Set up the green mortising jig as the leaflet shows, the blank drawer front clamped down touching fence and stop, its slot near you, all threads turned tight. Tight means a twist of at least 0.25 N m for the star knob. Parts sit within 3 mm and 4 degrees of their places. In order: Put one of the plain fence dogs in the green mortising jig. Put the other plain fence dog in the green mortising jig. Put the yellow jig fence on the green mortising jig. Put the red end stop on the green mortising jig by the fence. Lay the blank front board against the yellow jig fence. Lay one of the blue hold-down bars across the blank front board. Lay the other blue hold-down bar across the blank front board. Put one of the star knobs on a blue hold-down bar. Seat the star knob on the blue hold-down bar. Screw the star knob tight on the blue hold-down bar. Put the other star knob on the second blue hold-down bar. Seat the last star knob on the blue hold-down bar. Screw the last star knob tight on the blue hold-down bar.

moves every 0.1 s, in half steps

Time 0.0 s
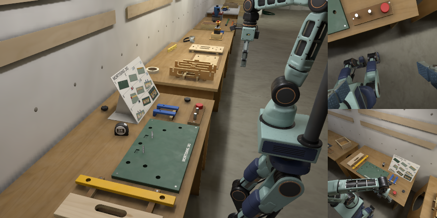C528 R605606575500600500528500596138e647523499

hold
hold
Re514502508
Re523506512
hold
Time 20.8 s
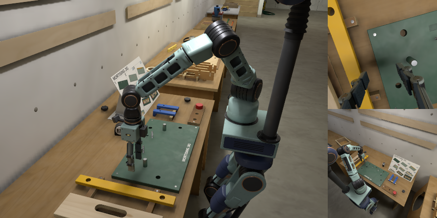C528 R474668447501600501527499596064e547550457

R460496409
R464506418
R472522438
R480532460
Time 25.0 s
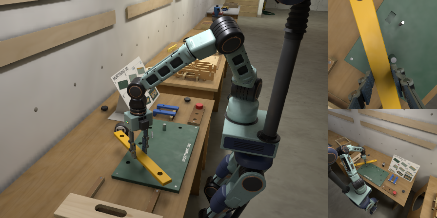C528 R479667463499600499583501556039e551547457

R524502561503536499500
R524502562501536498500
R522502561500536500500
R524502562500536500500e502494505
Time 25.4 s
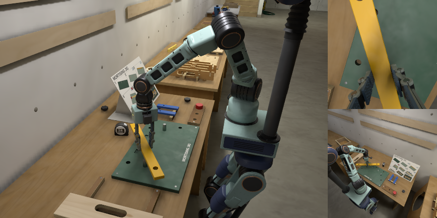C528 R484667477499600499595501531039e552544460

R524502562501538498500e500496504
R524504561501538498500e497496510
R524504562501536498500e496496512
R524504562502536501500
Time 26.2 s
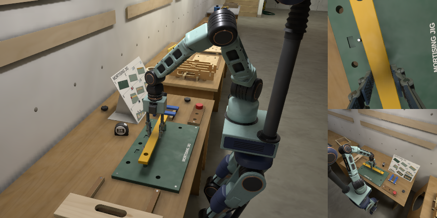C528 R494671503500600500597500477039e549543465

R508516523502512501500
R506510510502506501500
hold
R500500500500500500500
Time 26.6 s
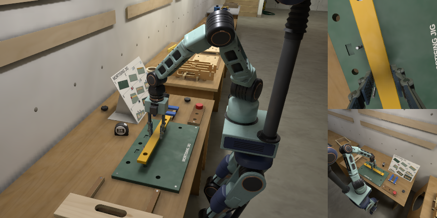C528 R495673505500600500596500473039e547544466

hold
hold
R498504499
R497510501498500499500
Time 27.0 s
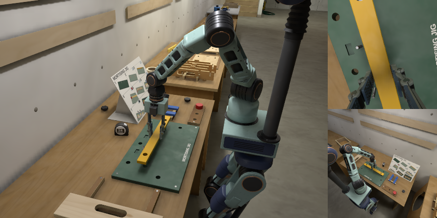C528 R494673505500600500596500473039e546544466

R497512501
R500510500
R500510500
R500512500
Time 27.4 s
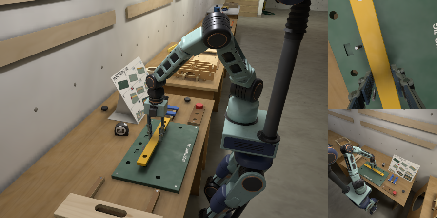C528 R494676505500600500596500473039e544545466

R500516500
R501520498
R500522500
R500524500e483516493
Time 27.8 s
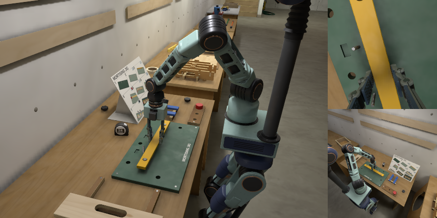C528 R494681504500600499596500473039e541547466

R500524500
R500522500
R500516500
R500508500
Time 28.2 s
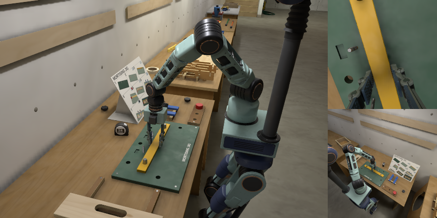C528 R494685504500600500596500473039e538550466

hold
R500502500
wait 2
R500502500500500500517
hold
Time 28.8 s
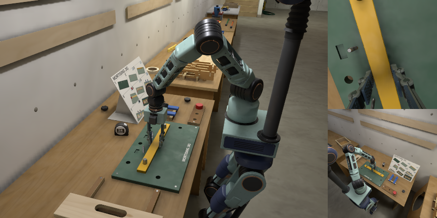C528 R494685505500600500596500473039e538550466

hold
hold
hold
hold
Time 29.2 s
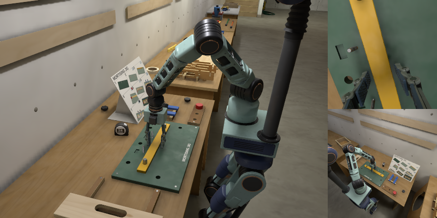C528 R494685505500600500596500473056e538551466

R500492500
R500480500
R503464504500498500512
R507448508500496500500
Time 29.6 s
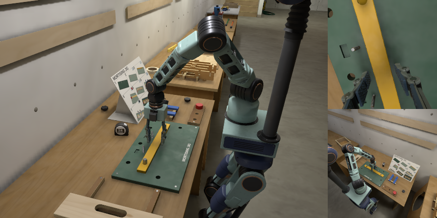C528 R494681505500600500596500474057e541548466

R516448525500490500500
R529464547500480500500
R541482567501472498500
R548494580501466498500
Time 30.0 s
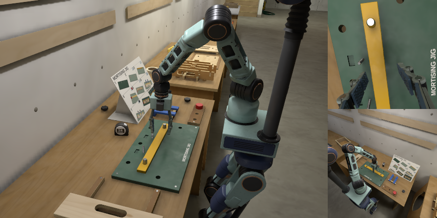C528 R501673516500600500600500491068e546540473

R554498585500462500500e498478563
R554498585500462500500
R554498585501462498500
R556498586501462498500
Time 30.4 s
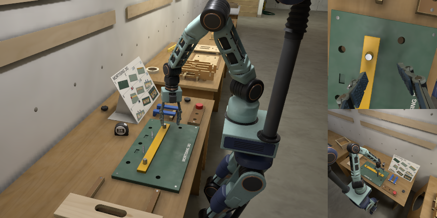C528 R513672535500600499598500519068e546536488

R554498585501462498500
R556496586501462498500
R554498585500462500500
R554498585500464500500
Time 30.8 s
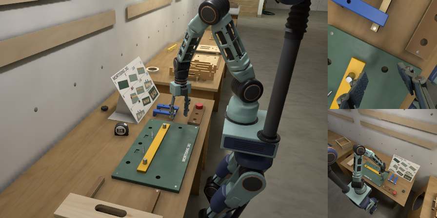C528 R525672554500600499589501547068e547533504

R554498585503464499500e500502555
R553498584503462499500e500504555
R553498587501462498500e502506560
R555498588500462500500e506508562
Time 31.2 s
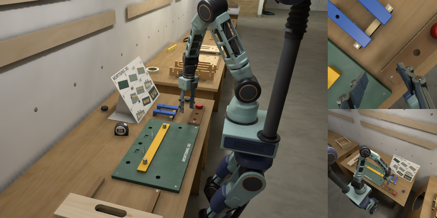C528 R537671574500600499572500569068e548533517

R554498585500462500500e508508561
R555496584503462499500e508510561
R554498585503462499500
R553498584500464500500
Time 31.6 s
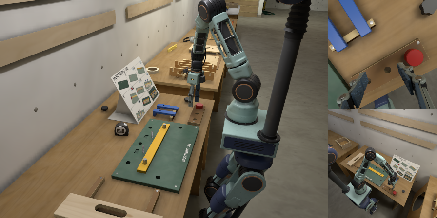C528 R547671590500600500552500585068e550536531

R553500584500464500500
R549502578503466499500
R539510559503472499500
R522518535500484500500
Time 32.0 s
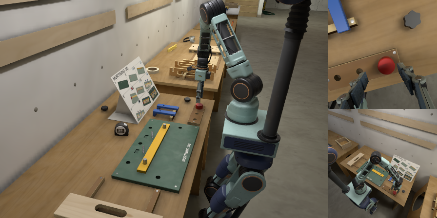C528 R557672606500600499530501595068e553540545

R509518516
R502510505503498499500
hold
hold
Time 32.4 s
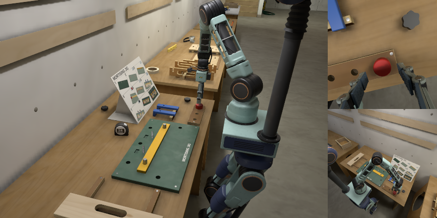C528 R558674608500600500526500596068e553541547

hold
R501512498
R501526498
R500536500499500502500
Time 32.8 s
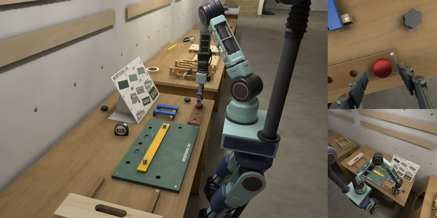C528 R558678608500600500527500596068e553543549

R500538500
R500530500
R500524500
R498512499e491510504
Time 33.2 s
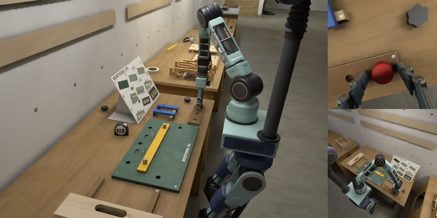C528 R558684608500600500527500596068e552546553

R500506500
hold
hold
R500498500500500500460
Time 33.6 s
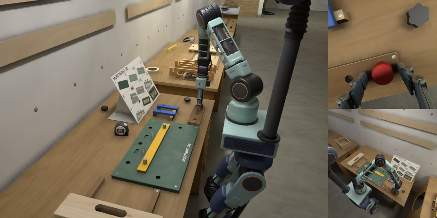C528 R559684608500600500527500596068e551547553

R500498500500500500460
R500500500500500500460
R500500500500500500460
R500500500500500500460
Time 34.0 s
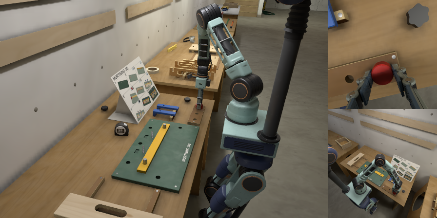C528 R558684608500600500527500596044e551547553

R500500500500500500490
R500500500500500500490
R500500500500500500490
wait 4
R500494500
R500484500
R500470500
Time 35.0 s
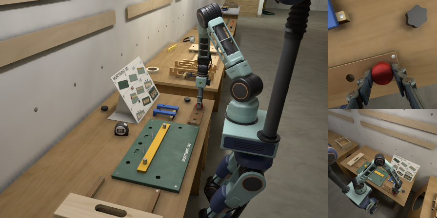C528 R559682608500600500527500596044e552546552

R499458497
R490444488
R477438474
R458448451
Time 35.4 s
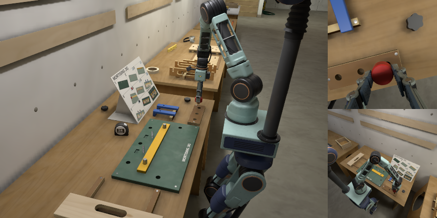C528 R555670604499600500527500596044e554539544

R442462431
R434478420
R430492415
R430500415e490488442
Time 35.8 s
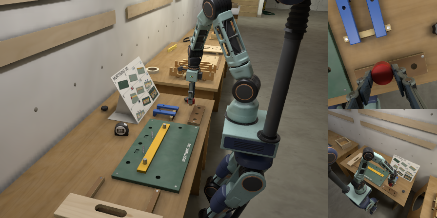C528 R541666586500600500526500596044e554533529

R430502415
R428504414
R431502413
R434502411
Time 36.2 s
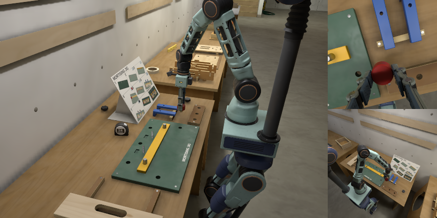C528 R526667567500600500527500596044e553531517

R437504410
R441504407
R447502404
R451502401
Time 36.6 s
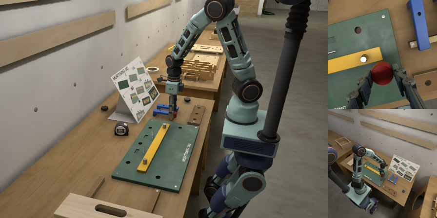C528 R513667547500600500527500596044e553530507

R454504399e498502452
R458504396
R463502394
R470502394
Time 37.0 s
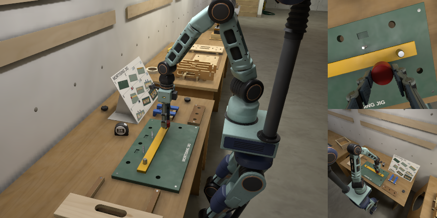C528 R505668524500600500527500596044e553530497

R475504394
R479504394
R483502391
R488502390
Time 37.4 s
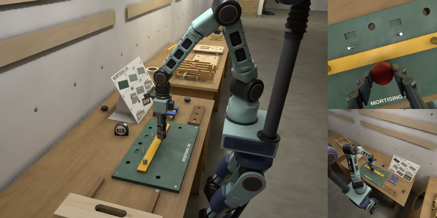C528 R501669500500600500527500596044e555531487

R493502390e510508451
R495502391
R495504391
R494504392
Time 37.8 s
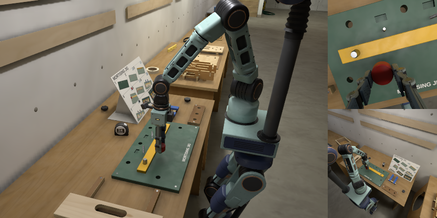C528 R500670476500600500527500596044e557533477

R495506391
R494510392
R494514404
R497516433
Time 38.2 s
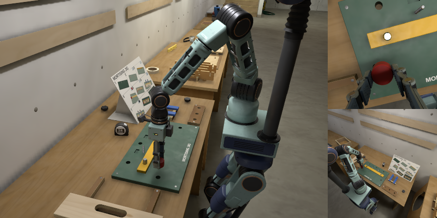C528 R499672456500600500527500596044e558538466

R499518463
R499510486
hold
R500500500
